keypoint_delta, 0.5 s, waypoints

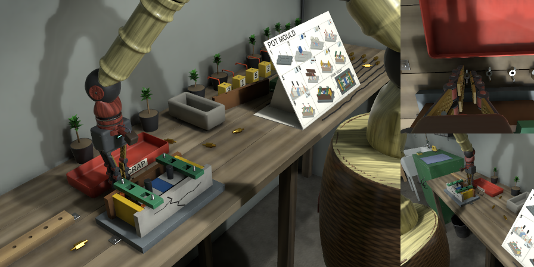R -254 661 948, 0 100 0, 66 0 76, 11. Camera 693, -3 49 87, 100 7 0

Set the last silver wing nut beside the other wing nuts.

R500510499491501489510501512
